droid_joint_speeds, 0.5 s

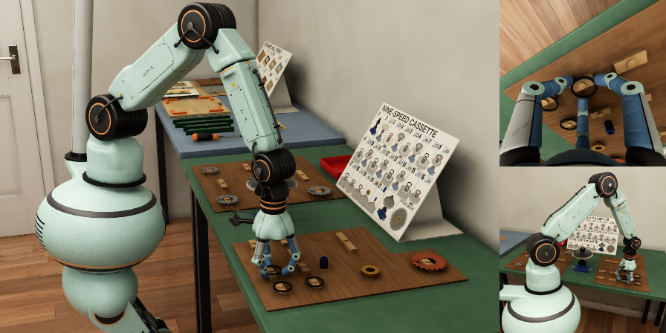R joints 60 40 108 13 29 -93, 218 -418 17, 0 1 -100, 93 37 0, 38, tips 0 -25 147, 25 14 147, -24 14 147. Torso joints 291. Base. Camera -362 -1550 718, 40 86 -33, 91 -42 -1

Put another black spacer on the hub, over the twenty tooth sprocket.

[-0.04, -0.26, 0.08, -0.06, 0.17, 0.03, 0.84, 0.000, 0.000, 0.000, 0.000, 0.000, 0.000, 0.000, 0.000, 0.000, 0.000, 0.000, 0.000, 0.000]
